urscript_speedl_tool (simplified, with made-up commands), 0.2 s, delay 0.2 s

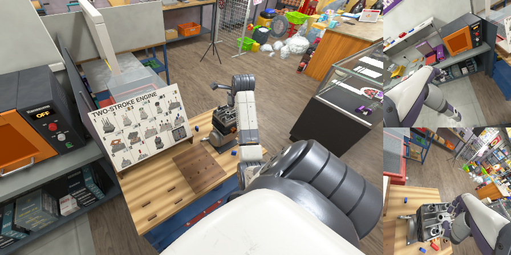R 180 538 638, 0 100 0, 11 0 99, 12, tips 17 28 106, 17 66 108, 6 44 74, -10 40 66, -22 39 59. L -575 303 -156, 12 98 12, 70 0 -71, 96, tips 15 12 123, 21 -106 124, 4 -106 125, -13 -107 122, -28 -104 102. Base. Head -44 47. Camera 817, 0 73 68, 100 0 0

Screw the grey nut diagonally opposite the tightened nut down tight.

right: speedl(in_tool([-0.015, 0.043, -0.005, 0.01, -0.03, -1.03]), a=5)
right: rq_move(223)
right: set_thumb([0.000, 0.000, 0.000])
right: set_index([0.000, 0.000, 0.000])
right: set_middle([0.000, 0.000, 0.000])
right: set_ring([0.000, 0.000, 0.000])
right: set_little([0.000, 0.000, 0.000])
left: speedl(in_tool([0.000, 0.000, 0.000, 0.00, 0.00, 0.00]), a=5)
left: rq_move(0)
left: set_thumb([0.000, 0.000, 0.000])
left: set_index([0.000, 0.000, 0.000])
left: set_middle([0.000, 0.000, 0.000])
left: set_ring([0.000, 0.000, 0.000])
left: set_little([0.000, 0.000, 0.000])
set_base([0.000, 0.000, 0.00])
set_head([0.00, 0.00])
